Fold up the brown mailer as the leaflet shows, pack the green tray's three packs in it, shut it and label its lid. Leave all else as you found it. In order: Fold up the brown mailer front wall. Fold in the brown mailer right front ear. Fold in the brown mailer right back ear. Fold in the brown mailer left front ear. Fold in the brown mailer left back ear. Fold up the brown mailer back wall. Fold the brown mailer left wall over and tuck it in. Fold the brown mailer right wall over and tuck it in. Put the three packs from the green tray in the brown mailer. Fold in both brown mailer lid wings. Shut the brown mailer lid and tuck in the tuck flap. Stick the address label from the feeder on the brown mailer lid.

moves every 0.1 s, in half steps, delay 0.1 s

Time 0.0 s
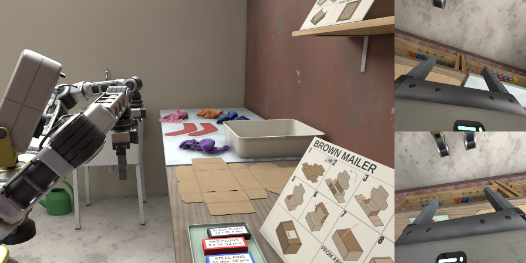C513 R446586477500600500479500598110e442543406 L438586568500600500479500598110e368543576

hold
R500498500 L500498500
R500490500e500490500 L500490500e500490500
R500480500e500480500 L500480500e500480500
R500472500e500470500 L500472500e500470500
R500466500e500464500 L500464500e500464500
R500456500e500458500 L500456500e500458500
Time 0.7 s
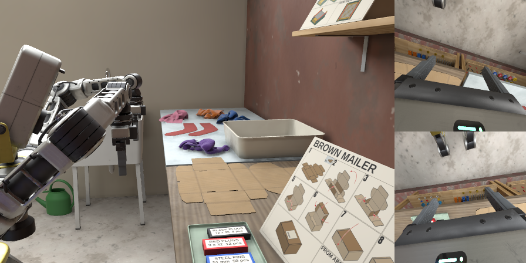C513 R446582477500600500479500598110e442539406 L438582568500600500479500598110e368540576

R498448501e498456501 L500448500e501454498
R500450500e498456501 L500450500e501456498
R500454500e498458501 L500454500e499458498
R500460500e500460500 L500462500e500460500
R500462500e500460500 L500462500e500460500
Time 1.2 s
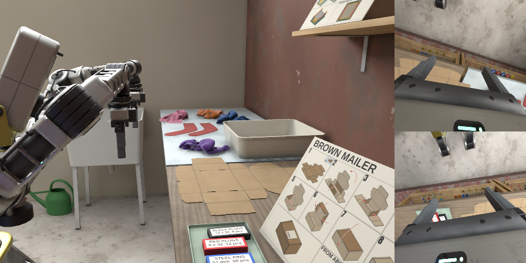C513 R446569477500600500479500598110e441527406 L438569568500600500479500598110e368528575

R500460500e500460500 L500460500e500460500
R500460500e500460500 L500460500e500460500
R500462500e502460499 L500462500e501460502
R500460500e502458499 L500460500e501458502
R500456500e500456500 L500456500e500456500
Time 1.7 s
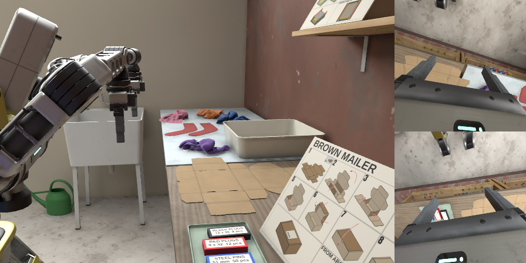C513 R446558477500600500479500598110e441516406 L438558568500600500479500598110e368517575

R500454500e498456501 L500454500e499456498
R500458500e500458500 L500458500e500458500
R500460500e500458500 L500460500e500458500
R500462500e502460499 L500462500e501460502
R500460500e500460500 L500460500e500460500
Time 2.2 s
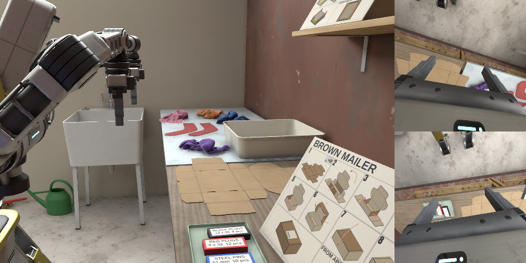C513 R446547477500600500479500598110e441504406 L438546568500600500479500598110e368505575

R500458500e500460500 L500460500e500460500
R500460500e500458500 L500458500e500460500
R500458500e500458500 L500458500e500458500
R500458500e500458500 L500458500e500458500
R500460500e500458500 L500460500e500458500
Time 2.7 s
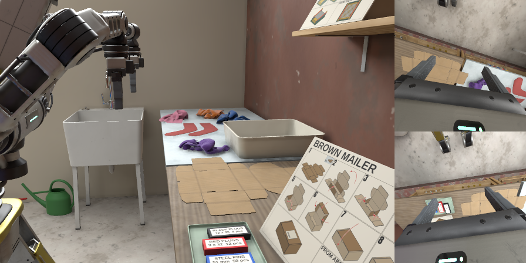C513 R446536477500600500479500598110e441493406 L438535568500600500479500598110e368494575

R500460500e500458500 L500460500e500458500
R500458500e500458500 L500460500e500458500
R500462500e502460499 L500462500e499460502
R500472500e504462499 L500470500e499462504
R500482500e502474499 L500480500e499474502
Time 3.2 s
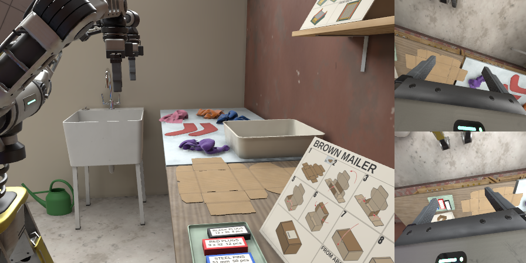C513 R446525477500600500479500598110e442482406 L438524568500600500479500598110e368483575

R500490500e500488500 L500490500e500488500
hold
hold
hold
B500500504
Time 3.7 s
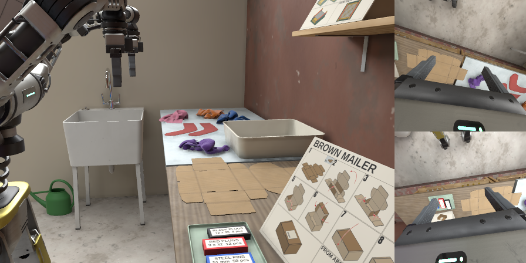C513 R446522477500600500479500598110e442479406 L438522568500600500479500598110e368479576

B500500513
B500500525
L499500502 B500500538
B500500550
R499500502 B500500559
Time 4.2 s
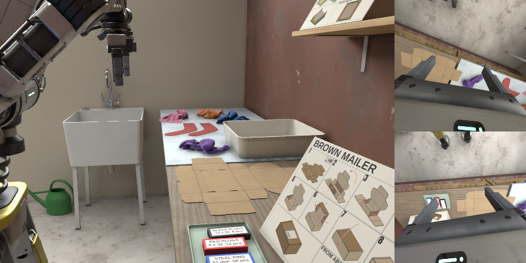C513 R444522485500600500471500596110e446479412 L429522574500600500470500596110e360479576

L498500501 B500500567
L498500501 B500500572
B500500576
L498500501 B500500577
B500500575
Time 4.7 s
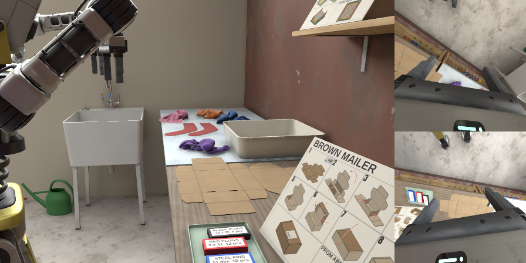C513 R436522503500600500449500586110e455479435 L400522587500600500449500586110e331480572

B500500571
B500500566
B500500558
L502498499 B500500548
B500500537
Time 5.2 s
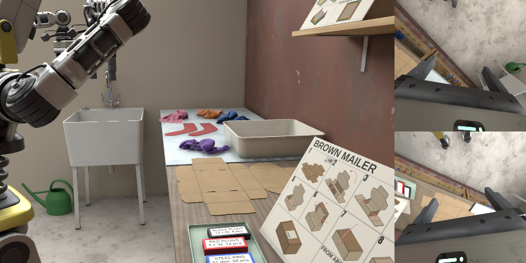C513 R422522522500600500427500569110e459479460 L364522593500600500427500569110e303480560

B500500525
R502500499 L502500499 B500500512
L504500499 B505500503
B517500499
R504500501 B532500499
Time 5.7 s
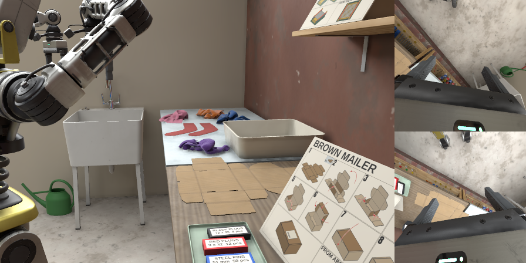C513 R419522526500600500423500564110e459479468 L357521593500600500423500564110e296479555

B545500500
R504502505 B554500500
B559500500
B559500499
B554500499
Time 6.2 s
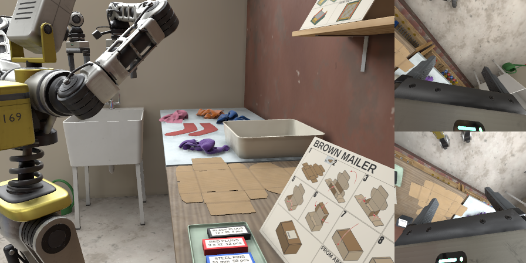C513 R436522547500600500423500564110e475479486 L375522614500600500423500564110e312479574

B545500500
B533500500
B519500500
B506500497
B499500490
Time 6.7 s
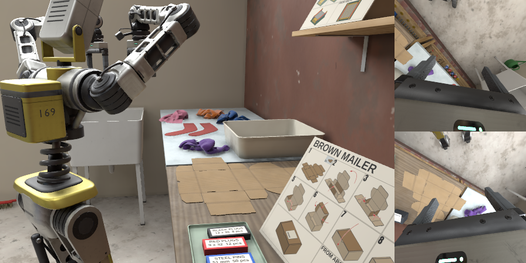C513 R449522562500600500423500564110e489479503 L388522629500600500423500564110e326479591

B498500477
R502500499 B499500464
L505502503 B500500452
B501500443
B501500435
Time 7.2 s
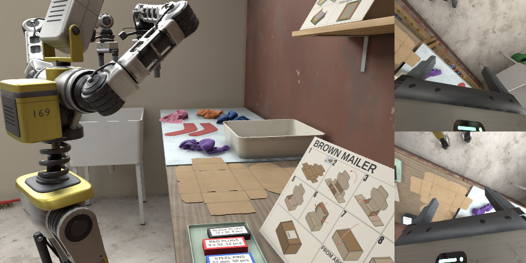C513 R456522554500600500432500573110e489479493 L403522628500600500432500573110e336479597

L502498499 B500500429
R502500499 B500500425
B500500423
B500500424
B500500427
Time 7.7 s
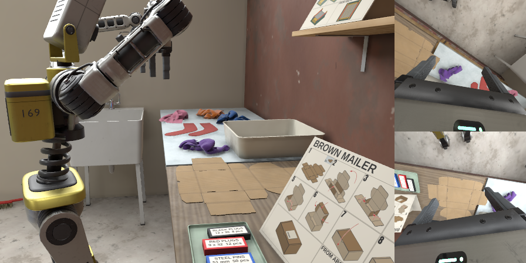C513 R469522534500600500454500589110e484479467 L438522619500600500454500589110e365479608

B500500432
B500500439
B500500449
R498500501 B500500460
B500500471
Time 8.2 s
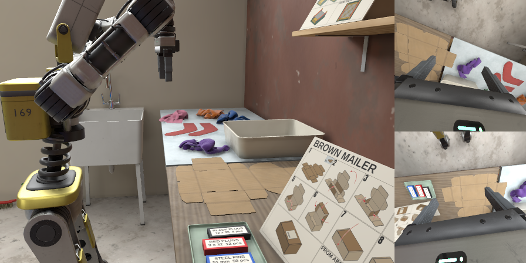C513 R475522515500600500476500597110e474479445 L465522605500600500476500597110e392479611

L498500501 B500500484
R499500502 L497500503
hold
hold
hold
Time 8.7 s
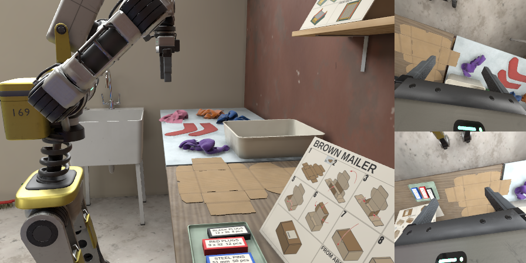C513 R475522512500600500480500598110e471479441 L469522603500600500480500598110e398479611

hold
hold
L499502504
L500504508499500498500
L502508514499502496500
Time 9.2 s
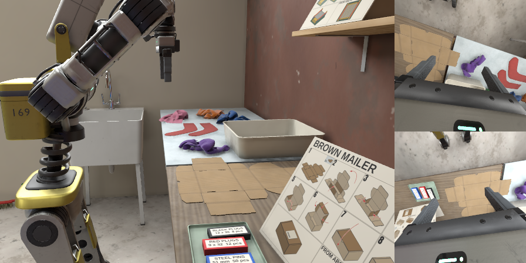C513 R475522512500600500480500598110e471479441 L469522603500600500480500598110e398480611

L502512520498502494500
L502516527498502492500
L503520532497504490500
L503524537497506489500
L503528539498506486500
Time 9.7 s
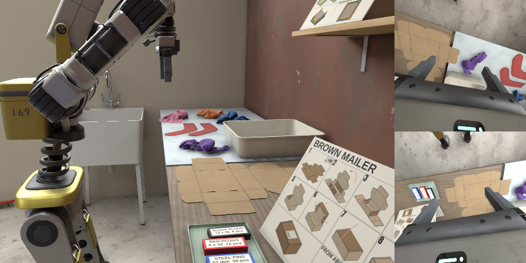C513 R475522512500600500480500598110e471479441 L470526610507600498483504598110e395484615

L504534543498506486500
L506540546497506484500
L506546546497508482500
L507552546499508482500
L509558543501510481500
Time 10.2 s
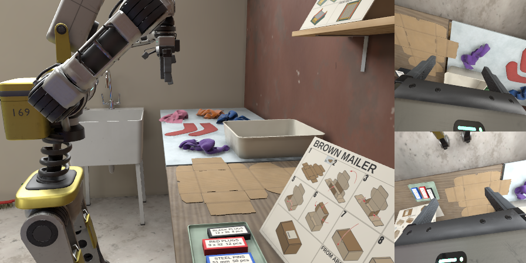C513 R475522512500600500480500598110e471479441 L471537622522597494490509599110e389497622

L510566539501512481500
L513570536500512479500
L517574530499514477500
L521578521501516477500
L526580511503516476500
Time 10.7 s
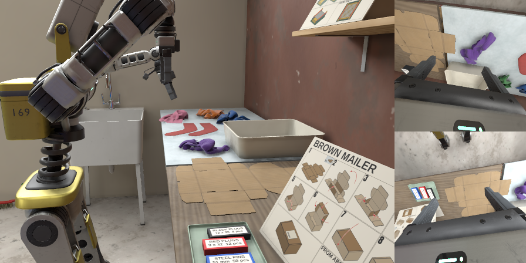C513 R475522512500600500480500598110e471479441 L475555632539591490504509599110e383518628

L532582501505516475500e493600496
L536584489505518474500e501608489
L544580474505520474500e507610481
L547584461498514478500e516600476
L543580449477506492500
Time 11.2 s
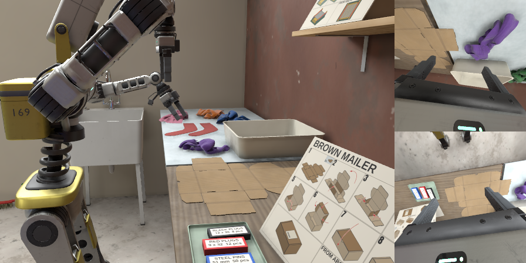C513 R475522512500600500480500598110e471479441 L484578629558580485522503598110e383545626

L533572444461498508500e542546485
L530562441457496515500e547530490
L529554437458496519500e550522491
L532546434460498520500e554514492
L533538436464500519500e558508491
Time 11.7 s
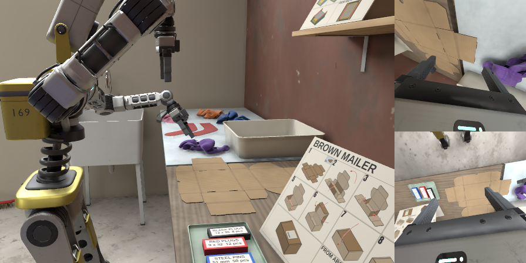C513 R475522512500600500480500598110e471479441 L494595613551575458519538591110e394559622

L534532438468500520500e558504491
L532524438473500521500e560500490
L533518442477502520500e560494490
L531512449481502520500e560486490
L531508457485500519500e557482489
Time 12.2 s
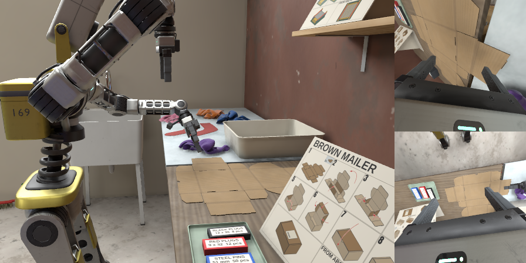C513 R475522512500600500480500598110e471479441 L503602596537569438510564577110e410559619

L531502464489500518500e555478488
L530498462493502517500e557474487
L532496453496506516500e559478480
L533496444502510512500e561478475
L534494440505512509500e563474473
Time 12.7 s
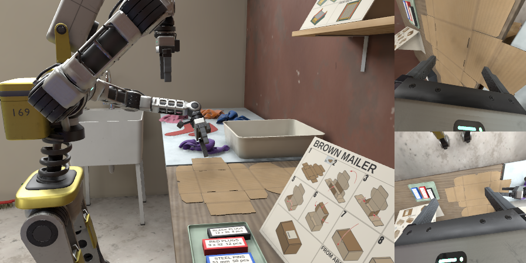C513 R475522512500600500480500598110e471479441 L512602584523569432501570571110e426554616

L532488447509512508500e558468472
L529486456511512507500e554466471
L526484463512510507500e548466471
L524482470514508504500e541466475
L521482479513508502500e535468477
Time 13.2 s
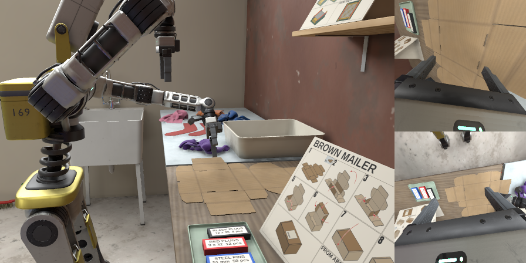C513 R475522512500600500480500598110e471479441 L520599572511576436504564577110e441546608

L518482484511506503500e530472476
L517482489511504503500e525474478
L516484491511502501500e520474484
L513486494509502502500e514480485
L510488497506502500500e514482490
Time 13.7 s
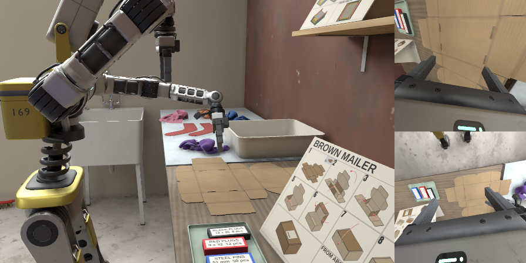C513 R475522512500600500480500598110e471478441 L524594568507583445506555583110e449538602

L506492498506502500500
L504494499
hold
hold
L500502500
hold
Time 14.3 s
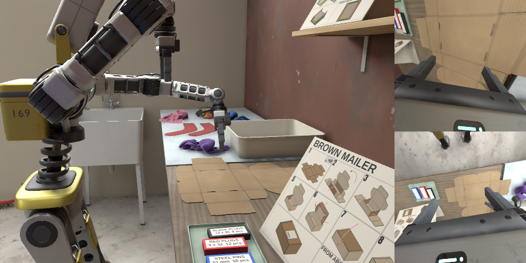C513 R475522512500600500480500598110e471479441 L526593568506585447507552585110e451535600

R498500501501502502488 L500500500500500500463
R477504520510518518500
R448506543518538539480 L500500500500500500460
R433502556520552552500e517516501 L500500500500500500464
R432492558517558557487 L500500500500500500460
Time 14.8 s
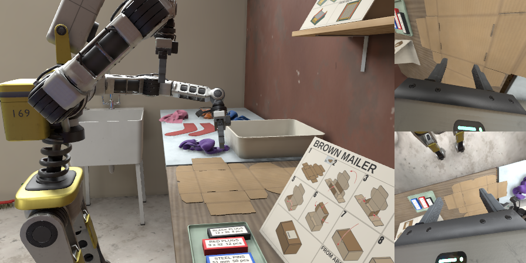C513 R470523516487599508494492599086e473481441 L526593568506585447507552585056e451535600

R438480558515560562500 L500500500499500498463
R445470560509560566488
R456460563504562570500
R467452564501562573488e513520496
R484444563500562577500e513520494
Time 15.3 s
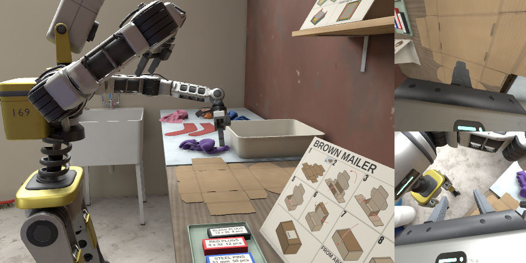C513 R454517533446576537553497585061e477487442 L526593568507585447507552585000e451535600

R500442563496560578487e513522494
R519444563494558579500e513524496
R537448562494558579488e513524494
R557456558494558577500
R573466555495556575488
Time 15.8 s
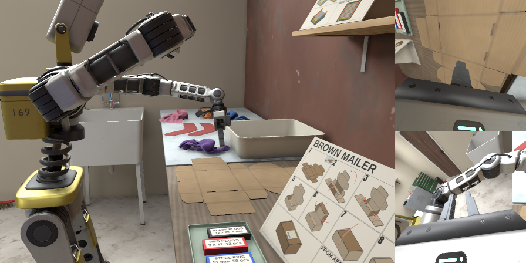C513 R456502550436533570574550545025e480492441 L526593568507585447507552585000e451535600

R590480550496556570500
R603492544497556566488
R615506534498556561500
R622520524498556557500
R625534515496556557500
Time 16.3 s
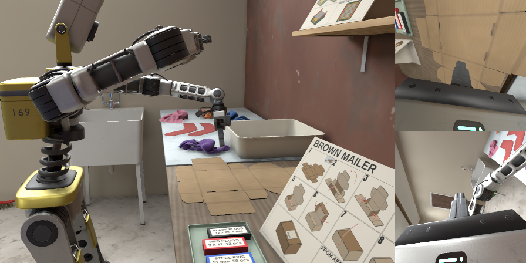C513 R481497563469504595541591510000e484500440 L526593568507585447507552585000e451535600

R623544505496554556500
R584534500496538537500
R533516498498516513500
hold
hold
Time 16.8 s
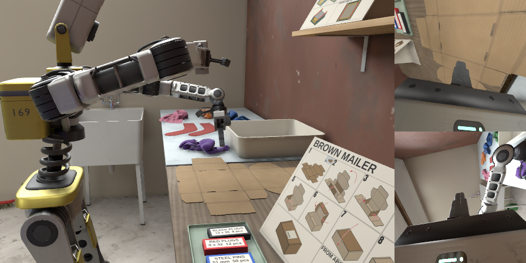C513 R506506564506502600505600498000e486505439 L526593568507585447507552585000e451535600

hold
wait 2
R498498501
hold
hold
R550532491498524528500
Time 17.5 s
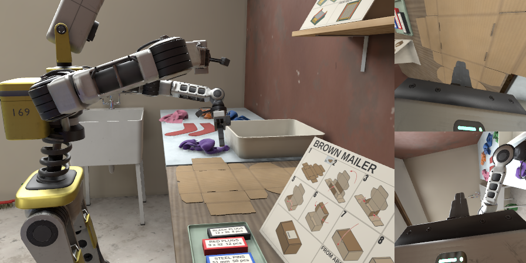C513 R505505564506502600506600498000e486504439 L526593568507585447507552585000e451535600

R597566481498546557500
R611588467498556571500
R601596459498556576500e507532496
R584606452499556580500 L500500500
R567616446502556583500
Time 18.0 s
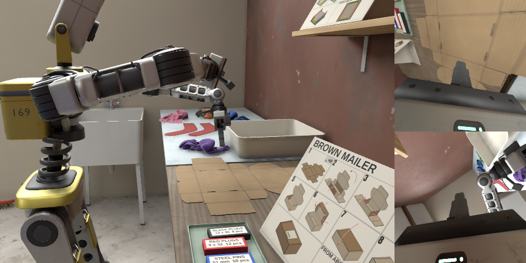C513 R526522558539515591458591503000e487510438 L526593568507585447507552585000e451535600

R549620439505558586500
R531624436506560588500e505536494
R510624436506562588500e503532495
R493622435506562588500e502528499
R476618434502564585500
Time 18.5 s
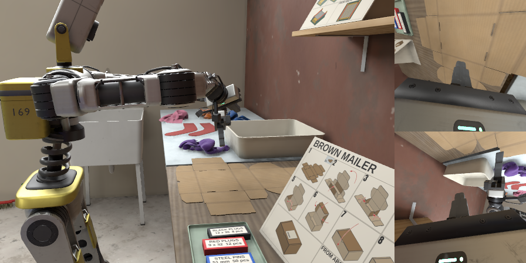C513 R538555542555552565417534543000e489521437 L526593567507585447507552585000e451534600

R462608436499566582500
R446598439499566580500
R436592440496564576500
R426580443490564572500e498520494
R423570452488560566500 L501506496
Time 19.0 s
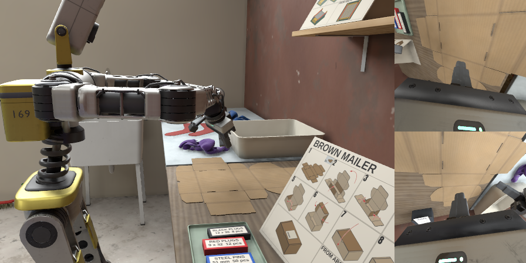C513 R526583525531588537454480587000e489530436 L526593568507585447507552585000e451535601

R447566483491538540500 L502528480
R479566513 L504552463
R494566529499500502500 L506564457
R495564533 L507566454
R495564531 L507566454e518528461
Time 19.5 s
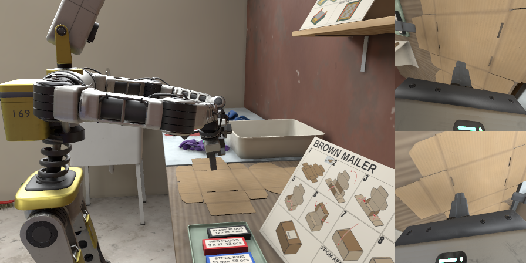C513 R515602522511596525488476596000e489538440 L527602561507585447507552585000e453540597

R496560528 L506560457
R499538517 L503538474
hold
hold
L500498500
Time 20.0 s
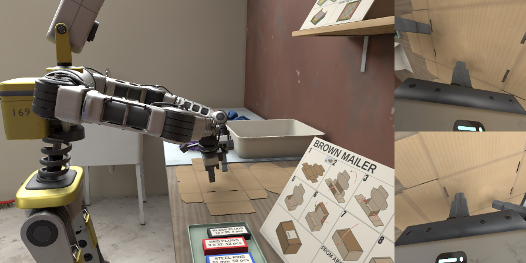C513 R514614528510596525488476596000e487544447 L528614553507585447507552585000e455546590

hold
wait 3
R502500499
hold
hold
hold
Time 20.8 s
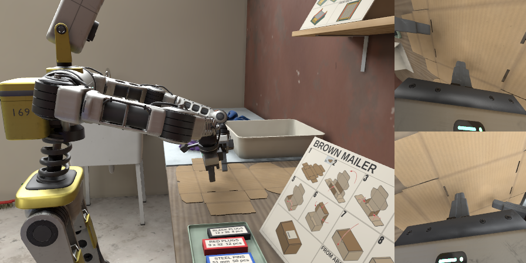C513 R514614528511596525488476596000e488544447 L528614553507585447507552585000e455546590

R499522502 L500520500
R499542502 L500538500
R499546502 L499542498
R499534498500502500500 L499532498
R493518496 L494520495
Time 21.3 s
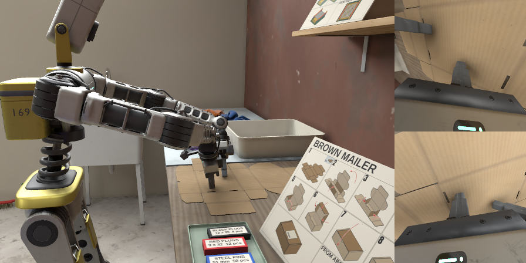C513 R514621528511596525488476596000e486548448 L528620553507584447507553585000e456549587

R483516491 L484518490
R463516482e501498477 L465518481
R446516472e500498466 L445516470
R438516468e499500461 L436516467
R440518468 L436518467
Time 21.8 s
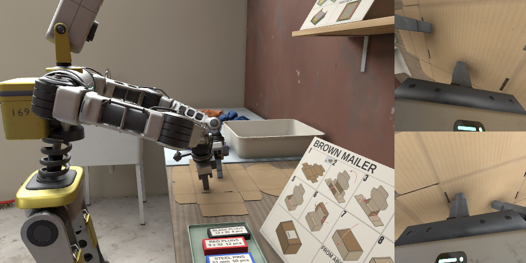C513 R507620525512596526488475596000e487547444 L521620549509585447508552585000e452549593

R452518473 L448518472
R465516481 L460518479
R478504490 L475518487
R484488494
R464470498
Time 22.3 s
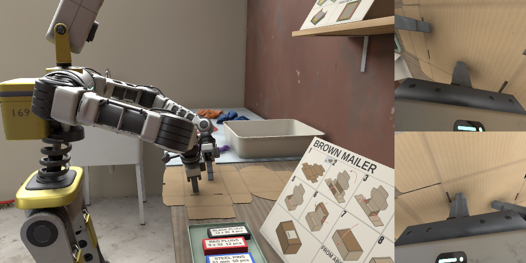C513 R498620520512596525488476596000e486547438 L513621545509584447508552585000e447547601

R443456505497500497500
R426470510491500492500
R420492518486502488500e505492559
R419506522481502485500 L490516495
R421510524480502483500
